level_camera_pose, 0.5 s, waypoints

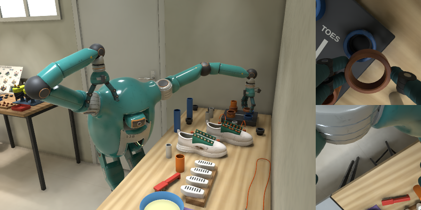R -277 366 1147, 0 100 0, 82 0 57, 126, tips 0 -75 146, 12 74 147, -12 74 147. L 585 590 1587, 0 100 0, 22 0 -98, 51, tips 0 34 145, 12 -33 147, -12 -34 147. Base. Camera 710, -1 32 95, 100 3 0
R431591537500600500582500557126t500500500i500500500m500500500 L646647647500600500522500402051t500500500i500500500m500500500 B500500500

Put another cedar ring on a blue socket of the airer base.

L648652652500600500523500403036t500486497i500511498m500512498
